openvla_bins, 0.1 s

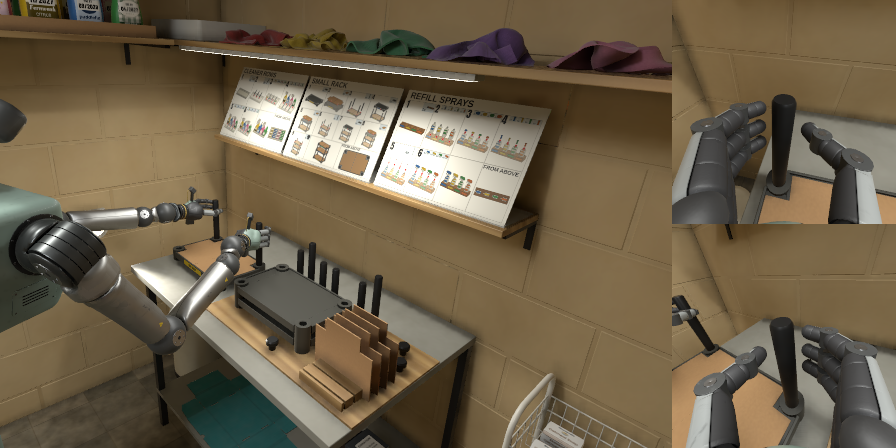R -287 34 1654, 17 -18 97, 98 15 -14, 40, tips 0 -29 144, 23 29 146, 0 28 146, -23 28 146. L -502 -61 1861, 57 -9 82, 80 28 -53, 40, tips 0 29 145, 23 -29 146, 0 -29 147, -23 -28 146. Base. Camera 1619, 6 -93 -37

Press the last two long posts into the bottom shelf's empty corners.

127 129 124 128 128 128 82 128 128 128 128 128 128 128 128 128 128 128 128 125 129 124 128 128 128 81 128 128 128 128 128 128 128 128 128 128 128 128 128 128 128
